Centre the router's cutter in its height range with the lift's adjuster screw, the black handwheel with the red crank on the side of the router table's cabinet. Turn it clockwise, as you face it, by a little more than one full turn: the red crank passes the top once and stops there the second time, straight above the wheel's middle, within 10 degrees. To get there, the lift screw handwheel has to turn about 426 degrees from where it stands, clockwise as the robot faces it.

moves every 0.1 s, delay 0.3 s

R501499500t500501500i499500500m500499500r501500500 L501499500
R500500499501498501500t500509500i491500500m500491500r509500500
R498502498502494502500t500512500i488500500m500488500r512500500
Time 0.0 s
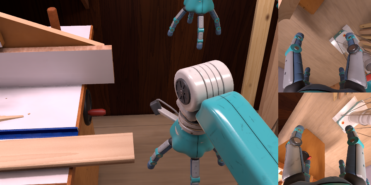C543 R542611432500600500505500400126t500427623i572500623m500572623r428500623e580570492 L525628329500600501495499600126t500573623i573500623m500427623r427500623e560585266

R495506496503486504500t500511500i489500500m500489500r511500500
R491511494505477507500t500508499i490500499m500490499r510500499
R487516492508470510500t500506500i490500500m500490500r510500500
R483519490510466511500t500505500i489500500m500489500r511500500 L501498500
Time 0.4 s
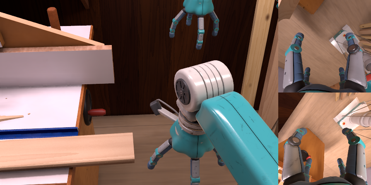C543 R541613432498600502511502401112t500437624i562500624m500562624r438500624e579570492 L525628329500600501495499600126t500573623i573500623m500427623r427500623e560585266

R481521489512464511500t500505500i488500500m500488500r512500500
R480522489513463511500t500507500i489500500m500489500r511500500e486510490
R479523489515463511500t500508500i489500500m500489500r511500500e487508490
R478523488516464511500t500508500i488500500m500488500r512500500
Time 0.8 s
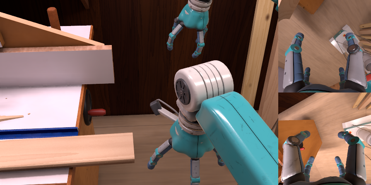C543 R534620428481598510552519417092t500445623i551500623m500551623r449500623e574573489 L525628329500600501495499600126t500573623i573500623m500427623r427500623e560585266

R478523488518465510500t500508500i488500500m500488500r512500500
R477524489520465510500t500509500i495500500m500495500r505500500
R477523489521466510500t500512500i495500500m500495500r505500500
R477523488522468510500t500506500
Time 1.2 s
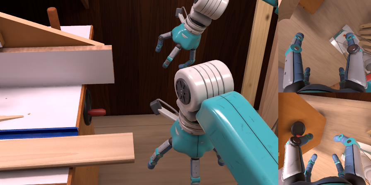C543 R524631423459590516582544462070t500454623i537500624m500537624r463500624e568578484 L525627329500600501495499600126t500573623i573500623m500427623r427500623e560585266

R476523489524470510500t500510497i482500494m500482494r518500494
R476523489526470510500t500504500i499500500m500499500r501500500
R476522489527471510500t500511498i488500496m500488496r512500496
R477522489528473510500t500500501i507500502m500507502r493500502
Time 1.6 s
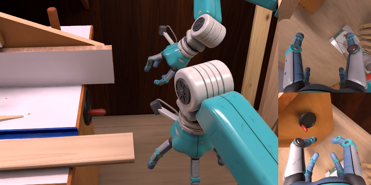C543 R513641418439577518579558520053t500465623i531500623m500531623r469500623e562584478 L525627329500600501495499600126t500573623i573500623m500427623r427500623e560585266

R477522490529475511500
R478521490531476511500e487508475
R479520491532477511500
R479519491532479512500
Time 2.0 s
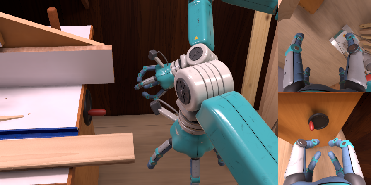C543 R502651413421559517551548571039t500472622i525500622m500525622r475500622e556589470 L525628329500600501495499600126t500573623i573500623m500427623r427500623e560585266

R480519492533481512500
R481518492534483513500
R483516493535484513500
R484515494535485513500
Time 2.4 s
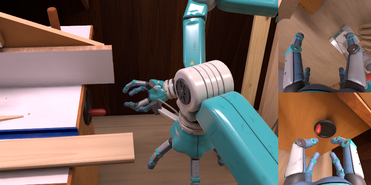C543 R492660409408537512518511598047t500469623i530500623m500530623r470500623e551593459 L525628329500600501495499600126t500573623i573500623m500427623r427500623e560585266

R486512496532487513500
R489511497529489512500
R493507497522492510500
R496503498515495507500
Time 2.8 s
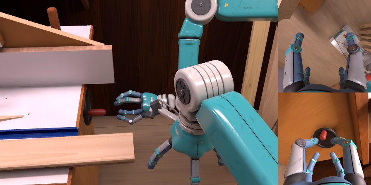C543 R484667406401514503497461592047t500469623i530500623m500530623r470500623e548599446 L525628329500600501495499600126t500573623i573500623m500427623r427500623e560585266

R499501500508498503500
hold
hold
hold
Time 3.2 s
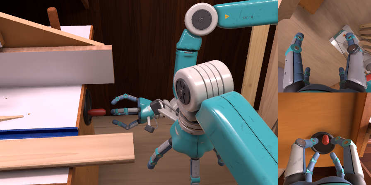C543 R481670405400501495495435576048t500469623i530500623m500530623r470500623e547605439 L525628329500600501495499600126t500573623i573500623m500427623r427500623e560585266

hold
hold
R501497500
hold
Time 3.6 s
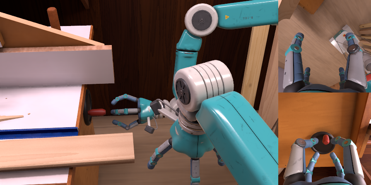C543 R481670405400501495495435575048t500469623i530500623m500530623r470500623e547605439 L525628329500600501495499600126t500573623i573500623m500427623r427500623e560585266

hold
hold
R493496499
R485494499t500504500i496500500m500496500r504500500
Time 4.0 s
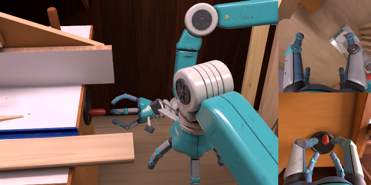C543 R481670405400501495495435576048t500469623i530500623m500530623r470500623e547605439 L525628329500600501495499600126t500573623i573500623m500427623r427500623e560585266

R479494499t500512500i488500500m500488500r512500500
R477496499
R479498499t500512500i488500500m500488500r512500500
R484499499t500512500i488500500m500488500r512500500
